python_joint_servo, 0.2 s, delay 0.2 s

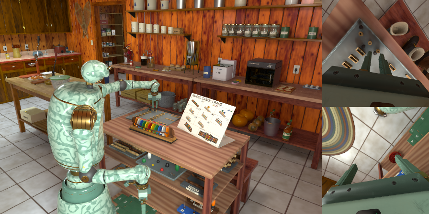R joints 6 -2 11 107 136 124 125, 372 -295 617, 0 0 -100, 0 100 0, 110. L joints 95 60 -88 50 -129 97 37, 560 614 867, 4 17 -98, 97 -26 0, 22. Torso joints 241. Base. Camera 307 -1350 1569, 15 93 -34, 99 -15 0
right.servo_j([0.098, -0.028, 0.195, 1.859, 2.380, 2.167, 2.188])
right.gripper.move(0.110)
left.servo_j([1.666, 1.056, -1.538, 0.878, -2.245, 1.689, 0.637])
left.gripper.move(0.022)
torso.move(0.241)
base.move(0.000, 0.000, 0.000)

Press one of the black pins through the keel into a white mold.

left.servo_j([1.661, 1.056, -1.537, 0.882, -2.245, 1.683, 0.643])
